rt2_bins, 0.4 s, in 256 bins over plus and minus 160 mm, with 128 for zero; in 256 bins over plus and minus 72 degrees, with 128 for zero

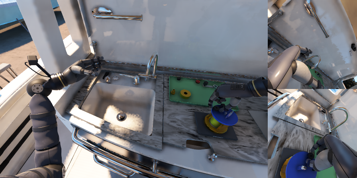R 471 -304 121, 0 0 -100, 43 90 0, 12, tips 15 28 125, 16 67 126, 6 43 74, -10 40 66, -22 39 59. L 519 204 256, 14 -99 7, -99 -13 7, 96, tips 15 12 123, 21 -106 124, 4 -106 125, -13 -107 122, -28 -104 102. Base. Camera 130 10 543, 69 9 -72, 12 -99 0

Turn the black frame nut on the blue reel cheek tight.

0 128 128 126 128 128 142 255 128 130 128 128 126 127 128 128 128 128 128 128 128 128 128 128 128 128 128 128 128 0 128 128 128 128 128 128 128 128 128 128 128 128 128 128 128 128 128 128
